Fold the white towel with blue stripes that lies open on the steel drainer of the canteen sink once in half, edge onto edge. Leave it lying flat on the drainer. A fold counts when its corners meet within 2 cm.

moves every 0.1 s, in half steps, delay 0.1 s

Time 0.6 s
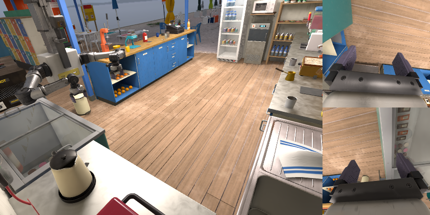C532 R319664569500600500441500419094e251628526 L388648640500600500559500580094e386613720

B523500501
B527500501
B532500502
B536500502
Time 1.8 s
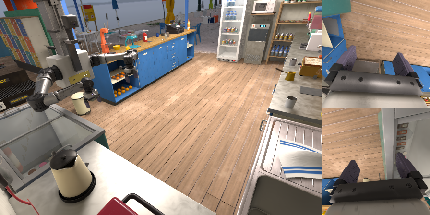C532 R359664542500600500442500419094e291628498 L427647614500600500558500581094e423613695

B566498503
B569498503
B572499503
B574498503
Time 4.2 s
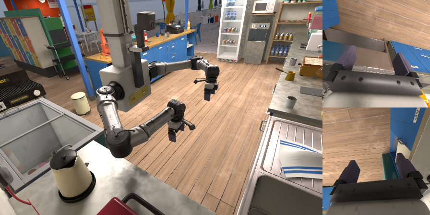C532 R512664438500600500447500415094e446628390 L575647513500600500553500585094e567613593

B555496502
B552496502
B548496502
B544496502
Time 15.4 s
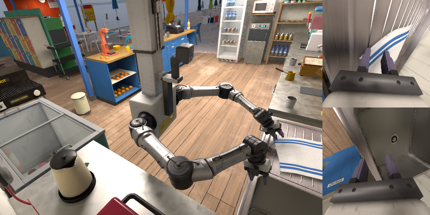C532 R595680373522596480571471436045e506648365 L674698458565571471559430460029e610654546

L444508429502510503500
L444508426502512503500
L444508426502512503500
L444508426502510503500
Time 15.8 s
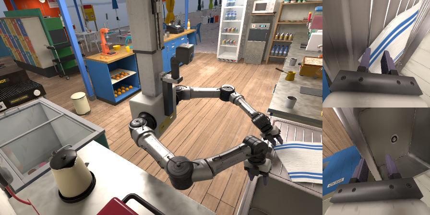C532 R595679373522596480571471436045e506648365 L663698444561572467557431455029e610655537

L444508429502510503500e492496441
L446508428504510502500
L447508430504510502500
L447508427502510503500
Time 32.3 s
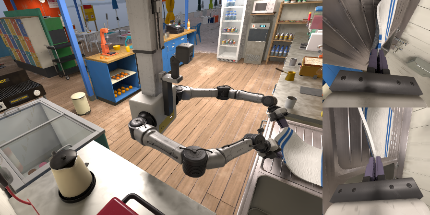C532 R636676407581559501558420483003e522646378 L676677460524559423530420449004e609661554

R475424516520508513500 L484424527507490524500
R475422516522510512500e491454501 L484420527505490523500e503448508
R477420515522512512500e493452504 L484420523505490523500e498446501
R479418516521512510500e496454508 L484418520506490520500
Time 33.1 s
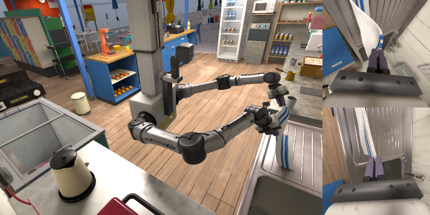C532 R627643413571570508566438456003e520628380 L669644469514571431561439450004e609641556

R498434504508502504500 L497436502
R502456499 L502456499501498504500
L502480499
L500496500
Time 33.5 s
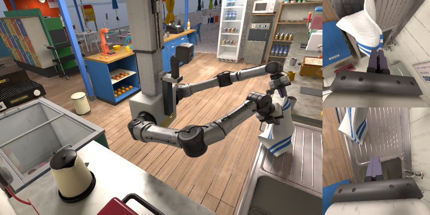C532 R626630414569571511566443451000e520623383 L668631470512572432566443451004e608634551

hold
R500500500
hold
hold
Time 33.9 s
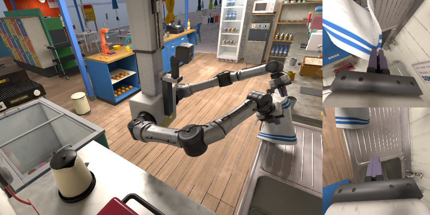C532 R626629414569571511566443451000e521622383 L668630470512572432566443451004e608633551

hold
hold
hold
hold
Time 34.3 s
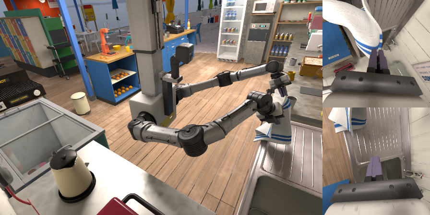C532 R626629414569571511566443451000e521622383 L668630470512572432566443451004e608633551

hold
hold
hold
hold
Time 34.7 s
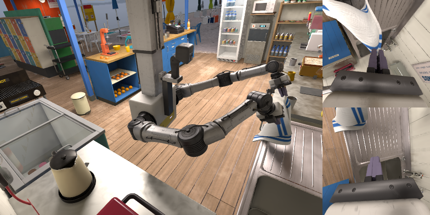C532 R626629414569571511566443451000e521622383 L668630470512572432566443451004e608633551

hold
hold
hold
hold
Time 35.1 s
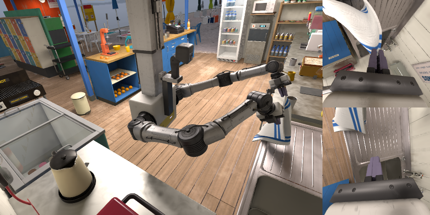C532 R626629414569571511566443451000e521622383 L668630470512572432566443451004e608633551

hold
hold
hold
hold
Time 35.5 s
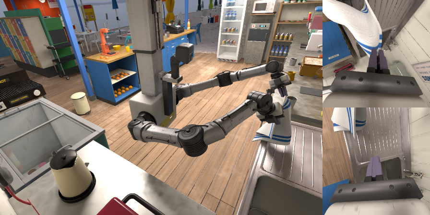C532 R626629414569571511566443451000e521622383 L668630470512572432566443451004e608633551

hold
hold
hold
hold
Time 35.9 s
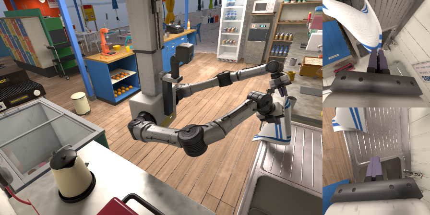C532 R626629414569571511566443451000e521622383 L668630470512572432566443451004e608633551

hold
hold
hold
hold
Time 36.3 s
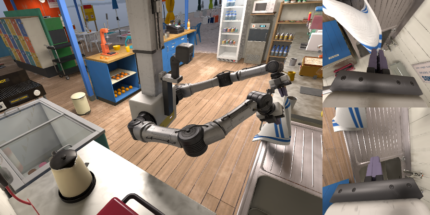C532 R626629414569571511566443451000e521622383 L668630470512572432566443451004e608633551

hold
hold
hold
hold
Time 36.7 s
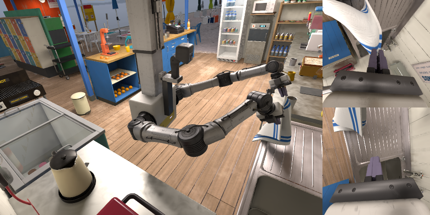C532 R626629414569571511566443451000e521622383 L668630470512572432566443451004e608633551

hold
hold
hold
hold
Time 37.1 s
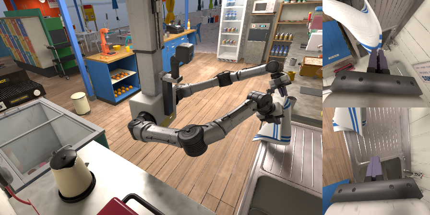C532 R626629414569571511566443451000e521622383 L668630470512572432566443451004e608633551

hold
hold
hold
hold
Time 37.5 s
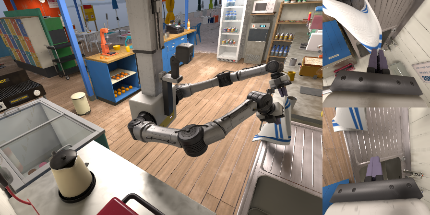C532 R626629414569571511566443451000e521622383 L668630470512572432566443451004e608633551

hold
hold
hold
hold
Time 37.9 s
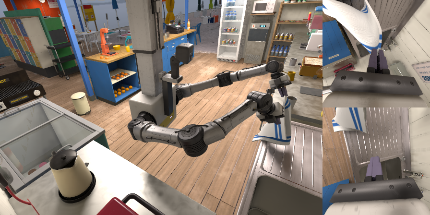C532 R626629414569571511566443451000e521622383 L668630470512572432566443451004e608633551

hold
hold
hold
hold
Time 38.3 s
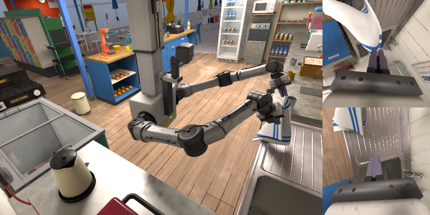C532 R626629414569571511566443451000e521622383 L668630470512572432566443451004e608633551

hold
hold
hold
hold
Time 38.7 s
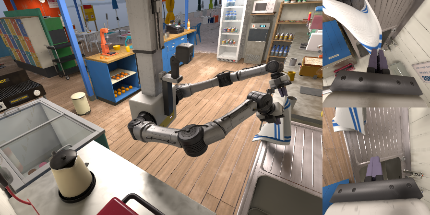C532 R626629414569571511566443451000e521622383 L668630470512572432566443451004e608633551

hold
hold
hold
hold
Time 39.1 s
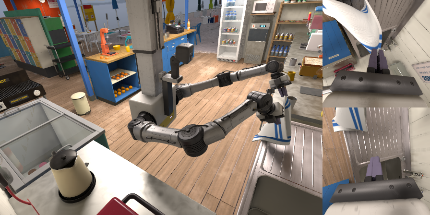C532 R626629414569571511566443451000e521622383 L668630470512572432566443451004e608633551

hold
hold
hold
hold
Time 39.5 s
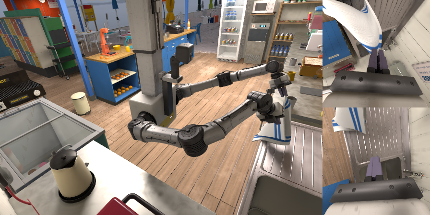C532 R626629414569571511566443451000e521622383 L668630470512572432566443451004e608633551

hold
hold
hold
hold
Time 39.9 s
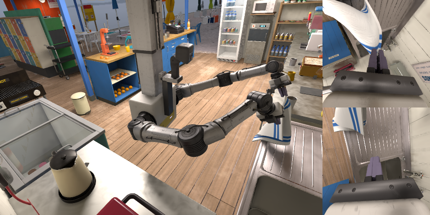C532 R626629414569571511566443451000e521622383 L668630470512572432566443451004e608633551

R500498500 L500496500
R500490500e500490500 L500488500e500488500
R500476500e500474500 L500474500e500474500
R501460502e500460500 L500460500e500462500
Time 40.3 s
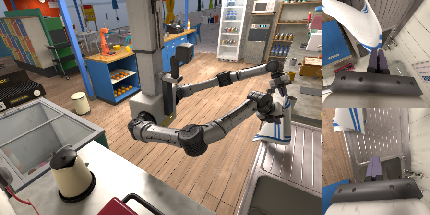C532 R626629414569571511566443451000e521622383 L668629470512572432566443451004e608633551

R500448500e501454502 L501450502e501454497
R500446500e502452503 L500446500e499450496
R500452500e501454502 L500450500e498452497
R500458500e501458502 L500456500e499456498
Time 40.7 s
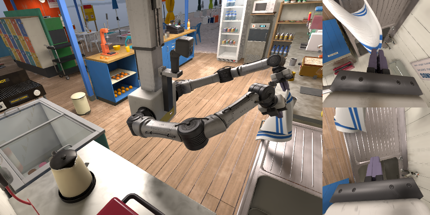C532 R626619414569571511566443451000e521613384 L668620470512572432566443451004e608624550

R500460500e500460500 L500462500e500462500
R500460500e500460500 L500462500e500462500
R500462500e500462500 L500464500e500462500
R500466500e500464500 L500464500e500464500
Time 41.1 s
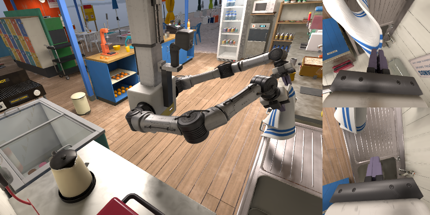C532 R626610414569571511566443451000e521604384 L668611470512572432566443451004e608615550

R500466500e502466499 L500464500e500464500
R500460500e502462499 L500460500e500460500
R500458500e500458500 L500458500e500458500
R500462500e500460500 L500462500e501462502
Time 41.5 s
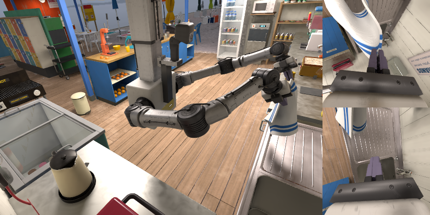C532 R626603414569571511566443451000e521597384 L668603470512572432566443451004e608607550

R500474500e499466496 L500474500e501468504
R500486500e499478496 L500486500e502480506
hold
L500500500
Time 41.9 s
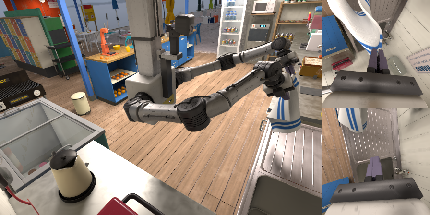C532 R626597414569571511566443451000e520590383 L668598470512572432566443451004e608601551

hold
L500498500
hold
R497504499503500501540
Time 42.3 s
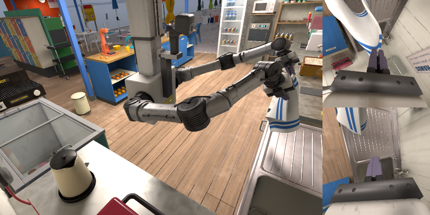C532 R626597414569571511566443451000e521590383 L668598470512572432566443451004e608601551

R483532497517498496540 L499496498501500502500
R466562491532498491540 L498492497503502501500
R455578489540498488540 L496490493504506499500
R454576492540498488540 L495492492507508500500
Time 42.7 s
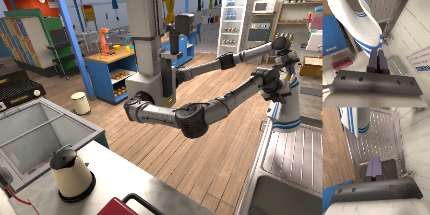C532 R623603413571568519565447446000e517596377 L668597470511573432566444450004e608600550

R458572491538496489540e442580445 L494492487509510499500
R460570490536496489540e443576454 L493492486511512498500
R462566489534498490540 L491492482512516497500
R464564493534498490536 L488496482514518496500
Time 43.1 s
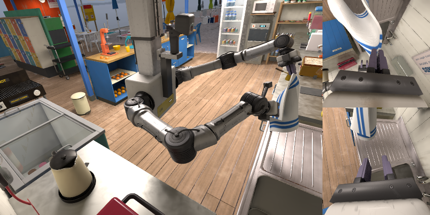C532 R614618411576554537562458434035e505613365 L667595468507576436562446443004e608597545

R466558491532498491500 L488498479516520495500
R466558491531496492500 L488502479516522495500
R468554492528496491500 L486502476516522492500
R470552494528498491500 L486502476515524490500
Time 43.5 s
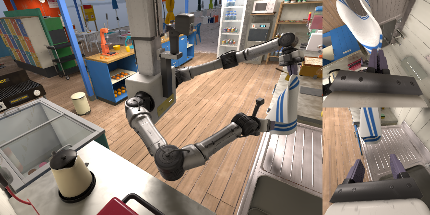C532 R606630410578539549561470427070e495628360 L664595464501582443551451430004e606593535

R471548493526498492500 L486502476516524487500
R473546492524498493500 L488502474516526487500
R474542493523498495500 L488502474516526487500
R475540495522498493500e467554505 L488500474513526487500
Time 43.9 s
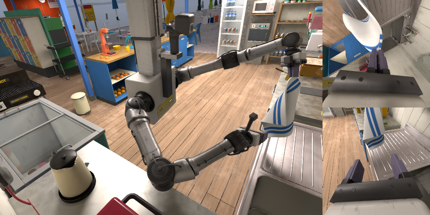C532 R600641408579525556561481423071e487642359 L662596458499588453534456417004e604590526

R478536495520498494500e469554508 L488502474512526485500
R480534494518500495500 L488504474512526485500
R482530495516500495500 L489504476512526485500
R485528495516498495500 L490506478511524483500
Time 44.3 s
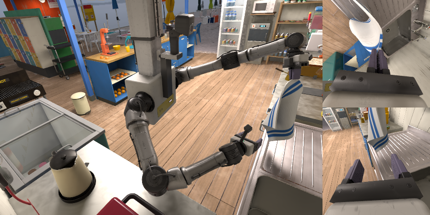C532 R596648407579514560561490421071e480653360 L659596453500592461514461409004e600587516

R486526497514498496500 L490512478508522483500
R486522497512498497500 L491520479506522487500
R488518496511500498500 L492526484504520488500
R491516497509500499500 L492526484504518488500
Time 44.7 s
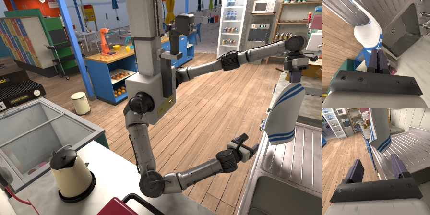C532 R592654406579505561562496421071e476663364 L657599449504594466495467406004e600588514

R493514497506500498500 L495526489503514491500
R494510499505500497500 L495524489503512493500
R497506499503500498500 L497524492501508494500e507508514
R498504501 L498520494499506496500
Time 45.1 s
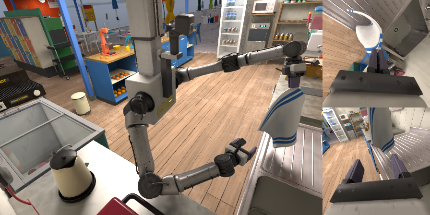C532 R591656405579501561561499421071e474668366 L656604446507595468483470406004e602592516

L500512500
L499506498500502500500
hold
hold
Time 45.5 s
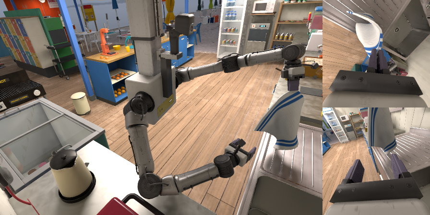C532 R590657405579500561561500421071e474669367 L656607445508594468480470407004e603593518

hold
hold
hold
hold
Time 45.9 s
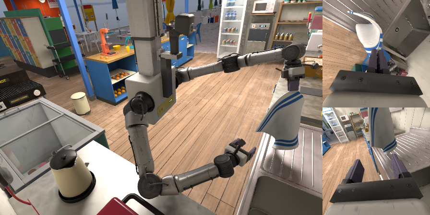C532 R591657405579500561561500421071e474669367 L656607445508594468480470407004e603593518

hold
hold
hold
hold
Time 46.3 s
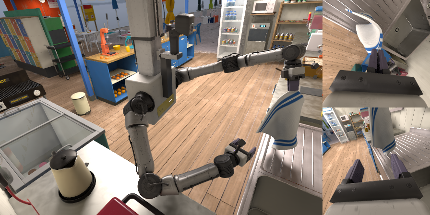C532 R590657405579500561561500421071e474669367 L656607445508594468480470407004e603593518

hold
hold
hold
hold
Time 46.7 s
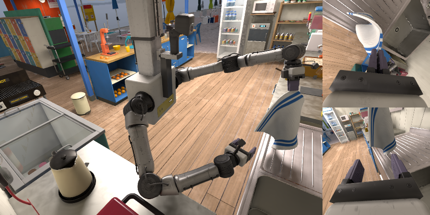C532 R590657405579500561561500421071e474669367 L656607445508594468480470407004e603593518

hold
hold
hold
hold
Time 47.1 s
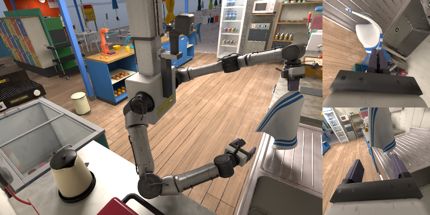C532 R590657405579500561561500421071e474669367 L656607445508594468480470407004e603593518

hold
hold
hold
R526514533507500500460
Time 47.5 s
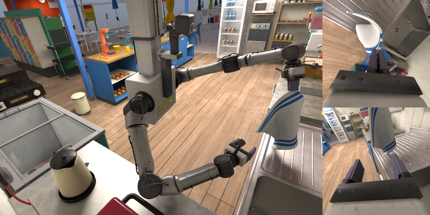C532 R590657405579500561561500421071e474669367 L656607445508594468480470407004e603593518

R553526566512498500500e556528535
R568530585513498498500
R566524574512500500500
R559520564
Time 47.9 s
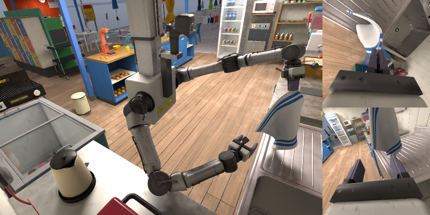C532 R601661418578495562562505422062e483674373 L656607445508594468480470407004e603593518

R552514557503500501500
R553506551503500501500e554500531
R552504547e555496529
R552500542e553492530
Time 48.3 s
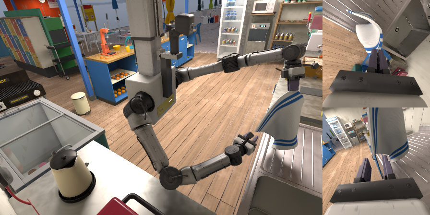C532 R612664430578494562562508422031e495677381 L656607445508594468480470407004e603593518

R549500537
R538498528
R527500518
hold
